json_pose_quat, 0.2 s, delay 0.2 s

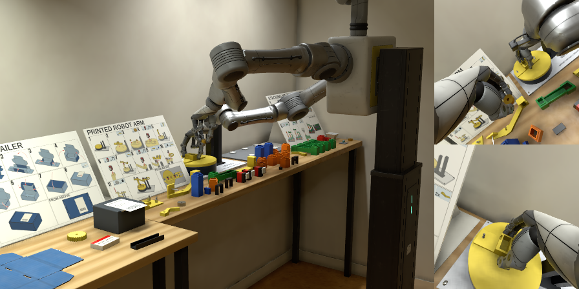R 701 183 84, 1 22 -98, 100 -3 1, 53, tips 13 16 134, 26 86 136, 7 86 136, -11 44 70. L 533 316 192, 0 0 -100, -99 13 0, 19, tips 16 -34 133, 26 -70 135, 7 -69 135, -11 -47 60. Base. Camera -759 2057 604, 57 -80 -20, -82 -58 0
{"right": {"position": [0.701, 0.183, 0.084], "rotation": [0.075, -0.714, -0.692, -0.082], "gripper": 0.053, "thumb": [0.013, 0.016, 0.134], "index": [0.026, 0.086, 0.136], "middle": [0.007, 0.086, 0.136], "ring": [-0.011, 0.044, 0.070]}, "left": {"position": [0.533, 0.316, 0.192], "rotation": [0.000, -0.661, 0.750, 0.002], "gripper": 0.019, "thumb": [0.016, -0.034, 0.133], "index": [0.026, -0.070, 0.135], "middle": [0.007, -0.069, 0.135], "ring": [-0.011, -0.047, 0.060]}, "base": [0.000, 0.000, 0.000]}

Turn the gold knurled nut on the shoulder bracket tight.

{"right": {"position": [0.693, 0.171, 0.129], "rotation": [0.072, -0.704, -0.703, -0.076], "middle": [0.006, 0.086, 0.136]}, "left": {"position": [0.536, 0.315, 0.207], "rotation": [-0.001, -0.666, 0.746, 0.002], "gripper": 0.004, "thumb": [0.011, -0.047, 0.129], "index": [0.024, -0.063, 0.133], "middle": [0.007, -0.063, 0.132]}}
